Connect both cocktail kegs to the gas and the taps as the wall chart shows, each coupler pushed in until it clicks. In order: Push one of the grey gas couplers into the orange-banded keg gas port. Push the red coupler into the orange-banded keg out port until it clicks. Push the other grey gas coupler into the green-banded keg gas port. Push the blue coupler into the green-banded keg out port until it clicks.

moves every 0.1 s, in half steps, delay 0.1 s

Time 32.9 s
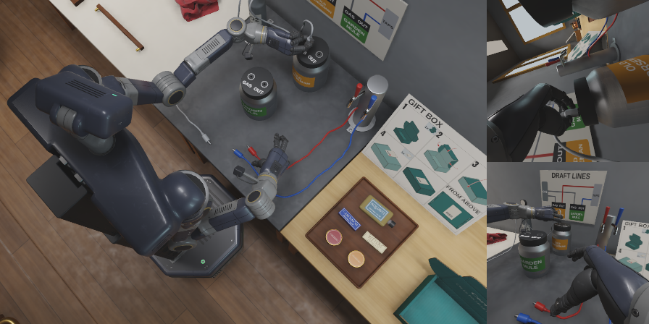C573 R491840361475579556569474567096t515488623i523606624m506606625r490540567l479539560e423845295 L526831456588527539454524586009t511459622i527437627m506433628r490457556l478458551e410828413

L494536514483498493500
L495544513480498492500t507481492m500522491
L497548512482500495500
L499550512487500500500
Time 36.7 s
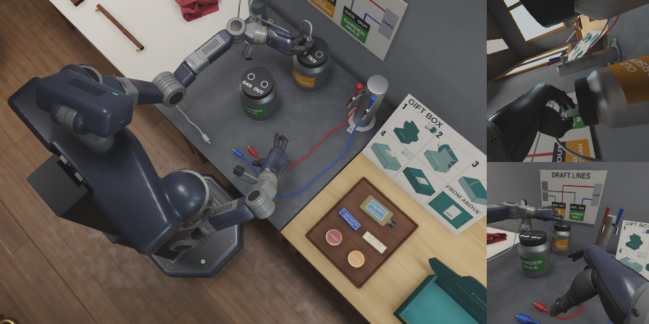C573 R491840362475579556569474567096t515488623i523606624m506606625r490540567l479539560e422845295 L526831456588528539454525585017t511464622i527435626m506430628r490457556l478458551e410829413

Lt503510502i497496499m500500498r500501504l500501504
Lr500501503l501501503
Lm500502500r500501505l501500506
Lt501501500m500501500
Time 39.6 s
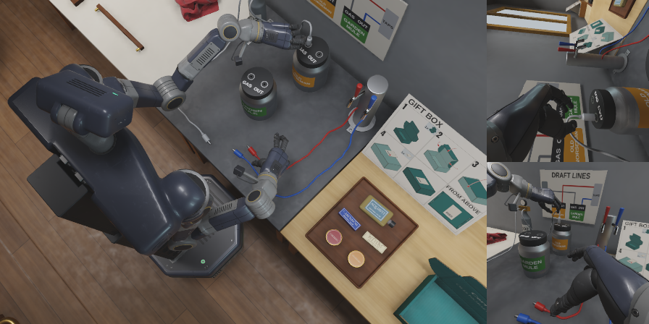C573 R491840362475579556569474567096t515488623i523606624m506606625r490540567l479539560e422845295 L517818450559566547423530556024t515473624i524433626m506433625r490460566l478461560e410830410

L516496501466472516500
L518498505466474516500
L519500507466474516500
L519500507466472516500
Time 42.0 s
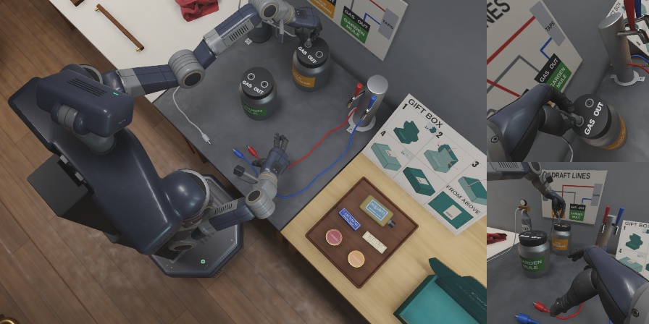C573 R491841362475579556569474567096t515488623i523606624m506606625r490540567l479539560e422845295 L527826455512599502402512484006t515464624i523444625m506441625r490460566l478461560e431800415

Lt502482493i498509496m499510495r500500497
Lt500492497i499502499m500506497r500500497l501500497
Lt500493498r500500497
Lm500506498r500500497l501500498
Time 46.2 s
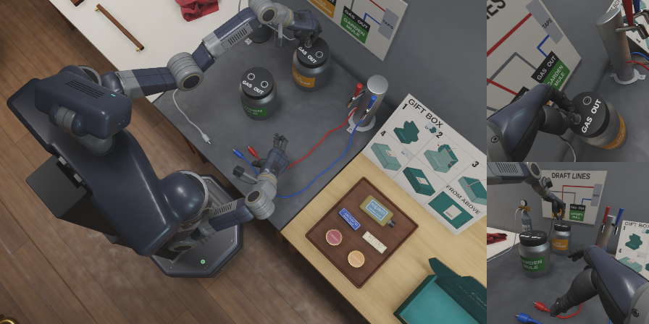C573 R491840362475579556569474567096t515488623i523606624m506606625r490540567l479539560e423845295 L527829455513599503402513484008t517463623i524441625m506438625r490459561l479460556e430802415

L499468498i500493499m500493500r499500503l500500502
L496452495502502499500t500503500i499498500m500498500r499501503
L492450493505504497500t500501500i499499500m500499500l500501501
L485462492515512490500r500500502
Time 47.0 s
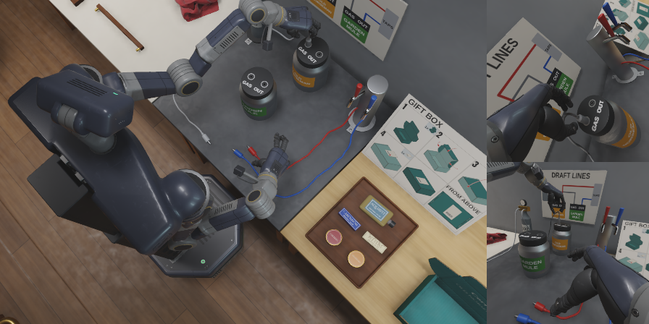C573 R491840362475579556569474567096t515488623i523606624m506606625r490540567l479539560e422845295 L523818453524595520403524505031t515476625i524430625m506430625r490459566l478461559e427809413

L470494483536528483500
L471494485536528483500
L472494487536528483500
L471496485536530483500
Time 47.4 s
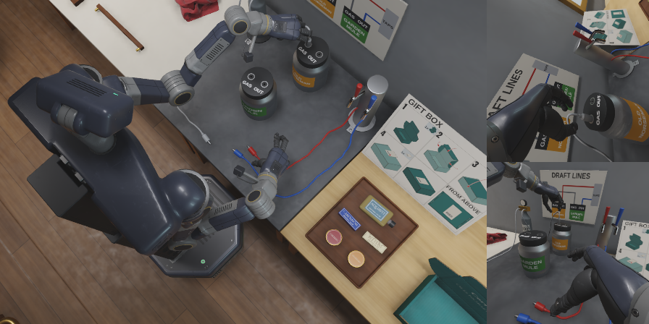C573 R491840362475579556569474567096t515488623i523606624m506606625r490540567l479539560e422845295 L518816450543582539411531532031t515476625i524430625m506430625r490460566l478461559e419822410

L469496486536530483500
L466490481535528481500
L459480475533526480500e462534485
L447460459523522478500
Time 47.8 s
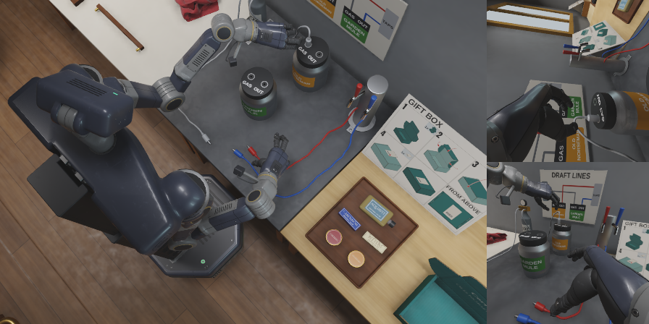C573 R491840362475579556569474567096t515488623i523606624m506606625r490540567l479539560e422845295 L512813446562563547425530559031t515476625i524430625m506430625r490460566l478461559e409831409

L436444446516520477500
L443448450511514481500
L458462463507510488500
L480480481
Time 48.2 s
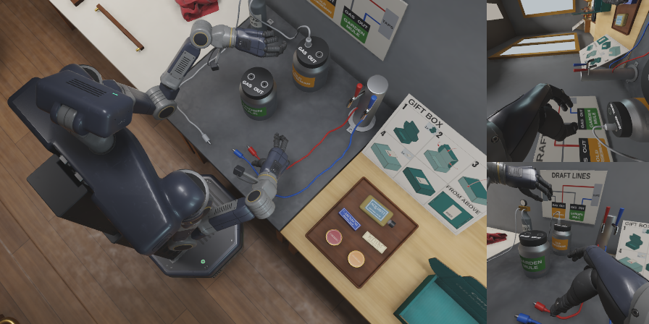C573 R491840362475579556569474567096t515488623i523606624m506606625r490540567l479539560e423845295 L500802436577546545438533571031t515476625i524430625m506430625r490460566l478461559e401838405

hold
hold
L497500499
Rt500504501i501493501m500496500
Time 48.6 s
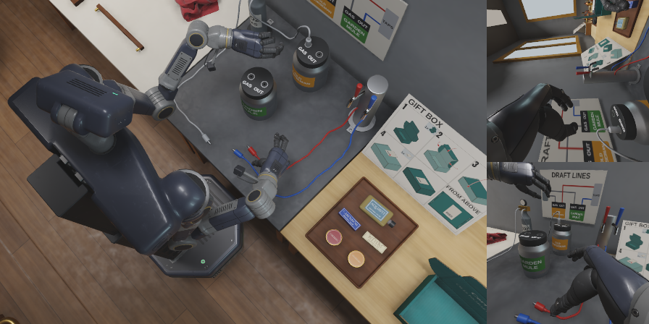C573 R491841362475579556569474567096t515488623i523606624m506606625r490540567l479539560e423845295 L499801435578545544440533572031t515476625i524430625m506430625r490460566l478461559e400838405

R496502500t500512501i501485501m500488500 L488502499496498500500
R496508500497502499500t500511501i500486501m500488500 L481508498489496501500
R494514501496502500500t500513500i500489500m500488500 L468514498480490501500
R490520503495502498500t500512500i500489500m500488500 L453520498471486500500
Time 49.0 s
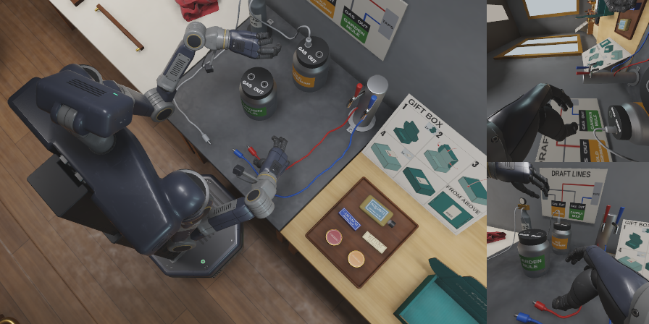C573 R491842362476580555570475567079t515499624i524591626m506595625r490540567l479539560e422845294 L496802434576548543438537569031t515476625i524430625m506430625r490460566l478461559e398839404

R490526503493504499500t500513500i500489500m500488500 L440526495464484504500
R489528505491504500500t500513500i500489500m500488500 L434530496460480504500
R489530505491504500500t500511500i500488500m501488500 L432532497457478503500
R489530505492504497500t500510500i500495500m501488500 L432534497457480503500
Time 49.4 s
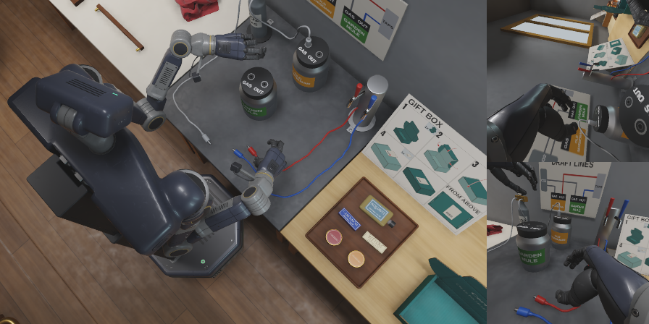C573 R489848363477583551571479567050t515514624i524578626m506580625r490540567l479539560e419843291 L483809434570561538429552547031t515476625i524430625m506430625r490460566l478461559e390844397

R490530503492506497500t500508500i500494500m500495500 L432534497458480505500
R490530503491506500500t500502500m500496500 L432532497458480505500
R489530505491504500500i500499500m500499500 L430532498458480505500
R489530505493504499500t500507499i499495499m500494499r500501498l500500499 L432534497456480506500
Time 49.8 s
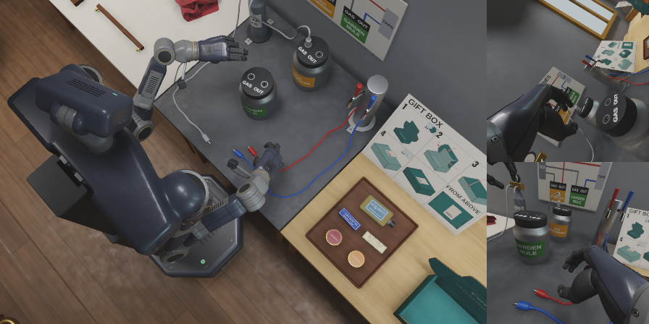C573 R487855364480586546574482565034t515522624i524570626m506572625r490540567l479539560e416841286 L468817433563573526422561517031t515476625i524430625m506430625r490460566l478461559e379848389

R488532503493504499500t500502500i500499500m500499500r500500499l501500500 L433534499456480506500
R490530503490504498500t500507499i500496499m500497499r500500499l500500499 L431534500457480503500
R491530504490504498500t500498500i500502500m500502500r500500501l500500501 L430534498457480503500
R489530505491506500500i500502500 L430534498458478505500
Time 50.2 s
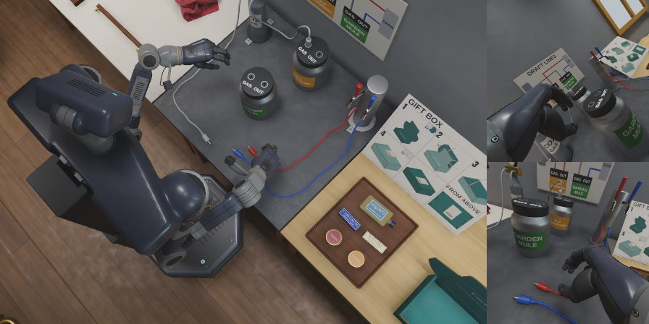C573 R485862365482589541575486564026t515527624i524567625m506568625r490540566l479539559e414839283 L453825432558581509421559484031t515476625i524430625m506430625r490460566l478461559e368849381

R489530505493506499500 L432536497458480505500
R490528503493504499500 L432536497458480505500
R492528502493504499500 L430536498458480505500
R493524503493504499500 L431536500458480505500
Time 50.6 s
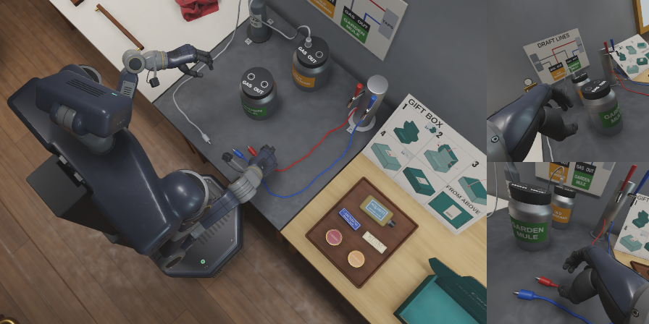C573 R483869366483592536578489562031t515524624i524570625m506570625r490540567l478539560e413838282 L438833431555583492424546454031t515476625i524430625m506430625r490460566l478461559e360847372

R495516503495502498500 L439532498461482503500
R496510502497502499500 L448528498469486504500
L462520499478490504500
L477512498486494502500
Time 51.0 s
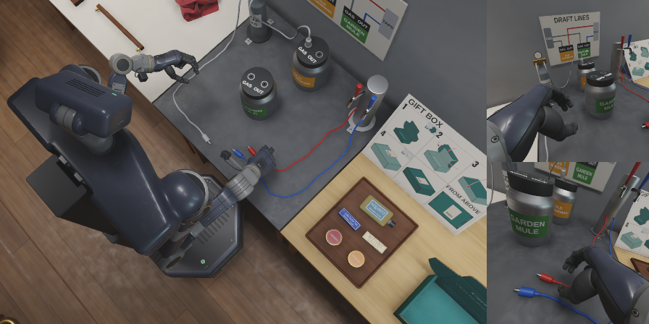C573 R482872366485593533579491561031t515524624i524570625m506570625r490540567l478539560e413838281 L425839431555580477430530435031t515476625i524430625m506430625r490460566l478461559e356846364

L488506499494496501500
hold
hold
hold
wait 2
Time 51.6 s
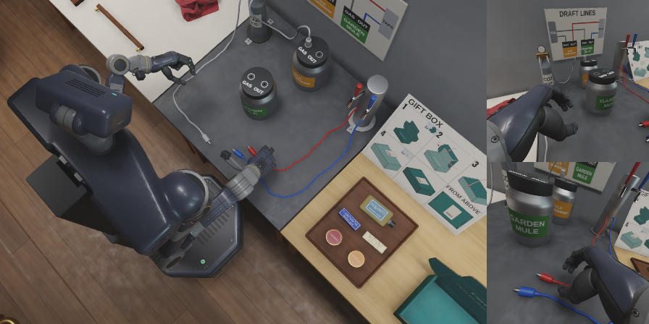C573 R482872366485593534579491561031t515524624i524570625m506570625r490540567l478539560e413837281 L423840430556579474431526432031t515476625i524430625m506430625r490460566l478461559e356845363

L502500499
R499500498
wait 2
R496506502
R495514507
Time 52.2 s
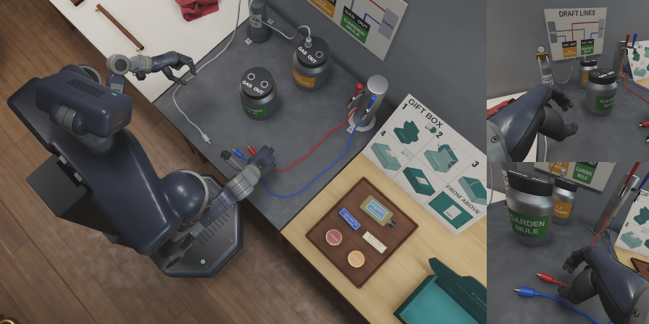C573 R482872366485593534579491561031t515524624i524570625m506570625r490540567l478539560e413837281 L423841430556579474431526432031t515476625i524430625m506430625r490460566l478461559e356845363

R492526515
R487538519
R486542522
R488540521498500501500t500503500i500496500m500497500
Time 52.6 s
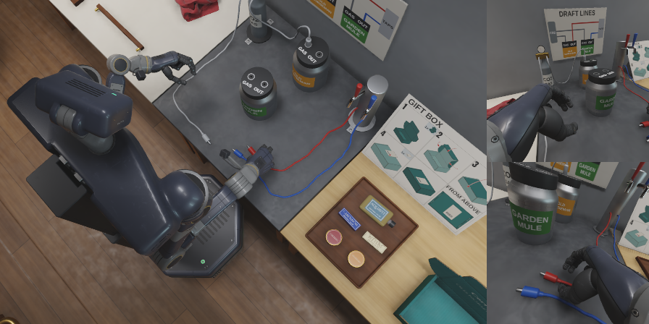C573 R481878369485593534579491561031t515524624i524570625m506570625r490540567l478539560e413838281 L423841430556579474431526432031t515476625i524430625m506430625r490460566l478461559e356845363

R490530516t500504500m500496500
R493520508i500495500m500496500
R497508504t500503500i500495500m500496500
Rt500503500i500495500m500496500
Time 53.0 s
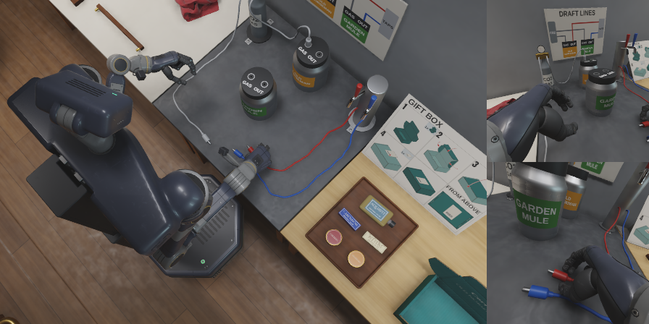C573 R479884373484593533579492561025t515527624i524566625m506567625r490540567l478539560e414838282 L423841431556579474431526432031t515476625i524430625m506430625r490460566l478461559e356845363

Ri500495500m500496500
R499504498t500503500i500495500m500496500
Rt500504500i500495500m500496500
Rt499501500i500500499m500496500
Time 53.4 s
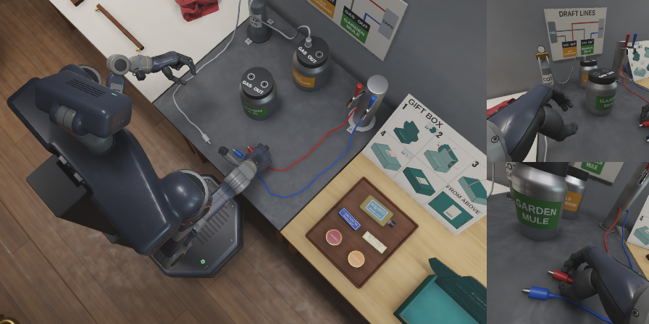C573 R479884373484593533579492561018t516529624i524560626m507563625r490540567l478539560e414839282 L423841430556579474431526432031t515476625i524430625m506430625r490460566l478461559e356845363

Rt499499500i500501499m500495500
Rm500495500
hold
Ri500501500m500495500
